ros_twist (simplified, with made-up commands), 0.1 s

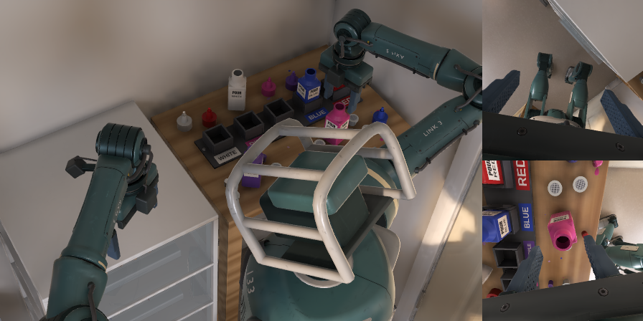R 182 -532 130, -1 0 -100, -96 28 1, 56. L 348 58 274, 0 0 -100, 0 -100 0, 110. Base. Camera -120 653 1336, 27 -59 -77, -89 -45 3

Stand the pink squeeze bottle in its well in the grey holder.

right_twist: {linear: {x: -0.004, y: 0.002, z: -0.061}, angular: {x: 0.00, y: 0.00, z: 0.00}}
right_gripper: {position: 0.056}
left_twist: {linear: {x: 0.000, y: 0.000, z: 0.000}, angular: {x: 0.00, y: 0.00, z: 0.00}}
left_gripper: {position: 0.110}
cmd_vel: {linear: {x: 0.000, y: 0.000}, angular: {z: 0.00}}
